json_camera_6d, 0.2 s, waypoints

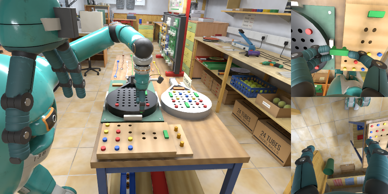R -128 20 256, -4 90 44, 4 -44 90, 126, tips 0 -75 146, 12 74 147, -12 74 147. L -18 39 740, -4 89 45, 8 45 -89, 38, tips 0 28 129, 12 -28 131, -12 -26 130. Base. Camera 445, 4 -90 -44
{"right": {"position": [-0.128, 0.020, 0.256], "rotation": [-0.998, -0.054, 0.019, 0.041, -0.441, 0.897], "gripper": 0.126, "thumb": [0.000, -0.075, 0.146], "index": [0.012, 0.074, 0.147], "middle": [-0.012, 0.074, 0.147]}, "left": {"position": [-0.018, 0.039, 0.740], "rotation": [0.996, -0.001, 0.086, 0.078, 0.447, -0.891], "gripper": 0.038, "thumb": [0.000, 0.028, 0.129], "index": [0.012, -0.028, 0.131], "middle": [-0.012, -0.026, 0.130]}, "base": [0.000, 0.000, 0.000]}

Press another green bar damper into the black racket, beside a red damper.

{"right": {"position": [-0.128, 0.020, 0.256], "rotation": [-0.998, -0.054, 0.018, 0.041, -0.440, 0.897], "gripper": 0.126, "thumb": [0.000, -0.075, 0.146], "index": [0.012, 0.074, 0.147], "middle": [-0.012, 0.074, 0.147]}, "left": {"position": [-0.044, 0.019, 0.779], "rotation": [0.996, 0.004, 0.089, 0.077, 0.450, -0.889], "gripper": 0.022, "thumb": [0.000, 0.023, 0.127], "index": [0.012, -0.022, 0.129], "middle": [-0.012, -0.023, 0.129]}, "base": [0.000, 0.000, 0.000]}
